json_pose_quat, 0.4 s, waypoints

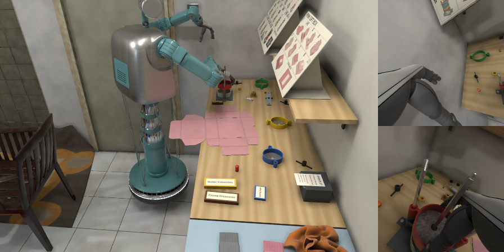R 535 -175 100, 20 20 -96, 72 -70 0, 96, tips 15 -13 123, 21 101 125, 4 100 125. L 552 37 371, 0 0 -100, -100 0 0, 96, tips 15 12 123, 21 -106 124, 4 -106 125. Base. Camera -853 -1611 988, 50 69 -53, 79 -61 -5
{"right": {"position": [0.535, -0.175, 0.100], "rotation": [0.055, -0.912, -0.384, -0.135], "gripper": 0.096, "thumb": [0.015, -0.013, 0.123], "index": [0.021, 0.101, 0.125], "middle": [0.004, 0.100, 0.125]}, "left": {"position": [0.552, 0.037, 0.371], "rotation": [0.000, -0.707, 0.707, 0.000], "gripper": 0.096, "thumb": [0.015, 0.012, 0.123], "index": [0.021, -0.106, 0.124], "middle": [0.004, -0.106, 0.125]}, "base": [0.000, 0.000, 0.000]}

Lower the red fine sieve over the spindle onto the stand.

{"right": {"position": [0.535, -0.175, 0.101], "thumb": [0.015, -0.016, 0.121], "index": [0.021, 0.104, 0.125], "middle": [0.004, 0.104, 0.125]}}
